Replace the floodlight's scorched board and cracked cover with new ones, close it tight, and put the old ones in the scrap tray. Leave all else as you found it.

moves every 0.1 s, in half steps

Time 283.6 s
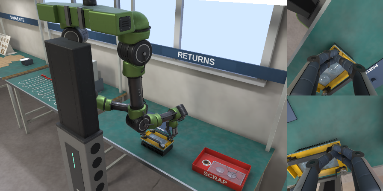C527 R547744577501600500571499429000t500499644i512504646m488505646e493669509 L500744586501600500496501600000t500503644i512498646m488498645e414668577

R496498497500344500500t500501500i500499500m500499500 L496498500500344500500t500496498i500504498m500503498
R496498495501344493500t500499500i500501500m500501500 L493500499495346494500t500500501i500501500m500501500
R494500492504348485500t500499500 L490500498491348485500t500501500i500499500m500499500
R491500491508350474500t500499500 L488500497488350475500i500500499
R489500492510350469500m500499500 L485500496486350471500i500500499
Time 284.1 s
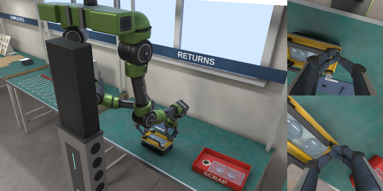C527 R547744576508599508595490530000t500497644i512505646m488506646e500667516 L499744585512599499410511543000t500505644i512497646m488497646e425667577

R492498493506348471500i500499500 L488500497485348478500i500501500
R496498495496346478500 L494500496483348492500m500501500
R502498499482348491500 L503498496483348510500
R505500502471350500500 L508498498481350525500
R509500505465350505500 L511498499482350528500
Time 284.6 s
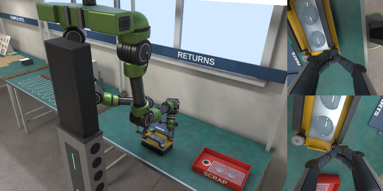C527 R547744575506599511516488598000t500497644i512505646m488505646e498668517 L499744585510599503421510440000t500505644i512497646m488497646e424667580

R506500504468350506500 L506500499484350523500
R502498504477348502500 L501500497491348513500
R497496499488348499500 L498498496494346505500
R496496497495346498500 L496498495497344499500
R496496497499344498500 L496498497499344498500
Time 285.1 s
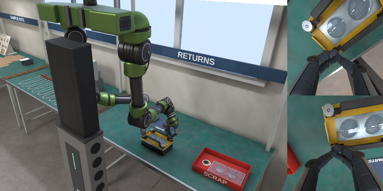C527 R547744576499600500420499561000t500497644i512505646m488505646e494668514 L500744585499600501517501402000t500505644i512497646m488497646e418668581

R500498500499344498500 L499500498501344497500
R501502502501348497500 L501500502501348497500
R501506502502360499500m500499500 L503504501501360497500
R499510503504374498500 L501508502501374497500
R498512501504410498500 L501512502503410496500
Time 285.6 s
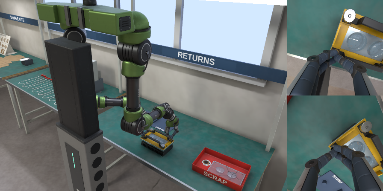C527 R547745576499600499407499464000t500497644i512505646m488505646e487668501 L500745585498600500593501463000t500505644i512498646m488497646e402668577

R499510498504482498500 L499512498501482497500
R498514496502550499500 L497514499501550497500
R498516496501604502500 L496518497500604500500
R501518497501634502500t500505498i500497499m500497499 L496520497500632500500t500495498i500503499m500503499
R500520496500650500500t500509496i500495497m500494497 L496520497500650500500t500491496i500506497m500506497
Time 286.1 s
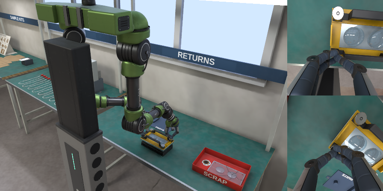C527 R547745576500600501400500507000t500497644i512504645m488504646e489668503 L500745585500600501568501427000t500505644i512498645m488498645e405668577

R500520496500656500500 L496520497498656501500
R499518494498628501500t500508497i500496498m500496498 L496518497498630501500t500492497m500506498
R499518494498580501500t500506498i500496499 L498518496497582504500
Rt500507498i500495499m500495499
R497516495498514501500t500507497i500494498m500494498
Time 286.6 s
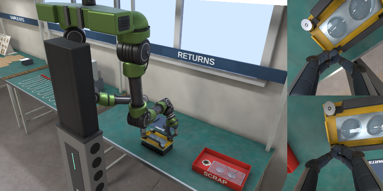C527 R548745576501600500426501567000t500498643i512503645m488504645e495668514 L500745585500600500508500400000t500503643i512497645m488498645e418668581

Li500507498
hold
hold
R497518495501550502500 L496518497500552500500
R497518493504600503500 L495518498502600499500
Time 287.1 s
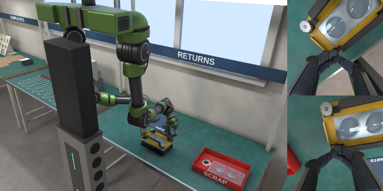C527 R548745576501600501435500576000t500498643i512503645m488504645e495668515 L500745585501600501496501400000t500503643i512498645m488498645e419668581

R494518492510640502500 L495518498505640496500
R493518490520650500500 L493518499507652492500
R490518489528652498500 L490520498514654482500
R489520490532652498500 L488520499518654476500
R488520493528654502500 L489520501518654478500
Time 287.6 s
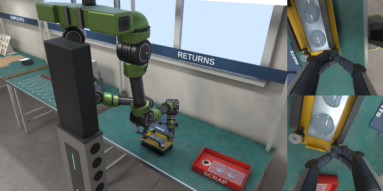C527 R547745575510598515532483593000t500499643i512503644m488504645e498667517 L499745585515599504413515454000t500503643i512498645m488499645e424667580

R489518496519656511500 L492520502517656490500
R492518502502656523500 L497518504514656511500
R496516506491654533500 L504518503515656526500
R499516507487652537500 L505518502514654535500
R499516507489652534500 L505518502513652532500
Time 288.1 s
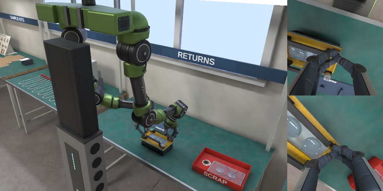C527 R547745576507600504599492514000t500499643i512503645m488505644e501667517 L499745585508600499418508557000t500503643i512498645m488499645e425666578

R498516505495654522500 L501518502511654524500
R497516504500656513500 L499518503508656512500
R497516504501658506500 L499518503504658505500
R497516504503660505500 L499518503504658503500
R497516504502660504500 L499518503501658502500
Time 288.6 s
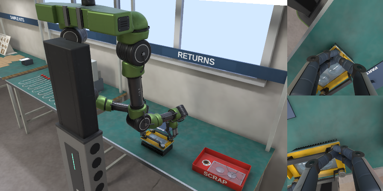C527 R547745576502600499557498418000t500499643i512503645m488505645e494668510 L500745585501600499513500599000t500503643i512498645m488499645e416668577

R499516503504656503500 L501518502501656502500
R499512503504644503500 L501514502501646502500
R498508501504630503500 L501508502502632499500
R498502501504598503500 L501504502502598499500
R498498501503528501500 L501498502502528499500
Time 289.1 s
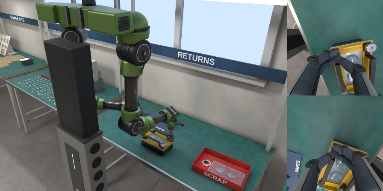C527 R547745577500600499471499404000t500499643i512503645m488505645e484668500 L500745585500600500587501550000t500503643i512498645m488499645e402669578

R496492502503460501500 L501494502502458499500
R496490500501404502500 L498492501502404499500i500508497
R496492500501372502500 L496492502502372499500i500506497
R496496500501354502500t500507497 L496494502502354499500
R496498500503346501500 L496498502502346499500
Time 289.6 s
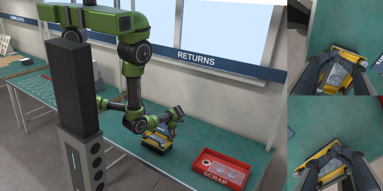C527 R547744576501600499542499409000t500499643i512504645m488504645e489669505 L500744586500600499531501595000t500503644i512498645m488498645e408669577

R497498499501344502500 L498500501503344501500
R497498499501344502500 L497500499501344502500
R496498497499344498500t500504498i500496498m500496498 L495498498499346498500t500495498i500504498m500504498
R494498496502346490500t500499500i500501500m500501500 L490498498495346489500t500500501i500501500m500499500
R492498493506348480500 L488498497491348480500t500501500i500499500
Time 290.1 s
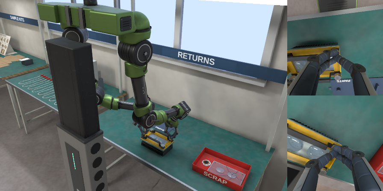C527 R547744576504600503600496497000t500498644i512505646m488505646e501667516 L499744586505600500429504570000t500504644i512498646m488497646e425667577

R489500492511350471500t500499500 L486500498486350471500
R491500491510350469500 L488500497485350474500
R494500492503348474500m500499500 L489500496483348484500
R498498496491348485500 L498500496482348500500i500501500
R504498500476348496500 L505500497482348517500
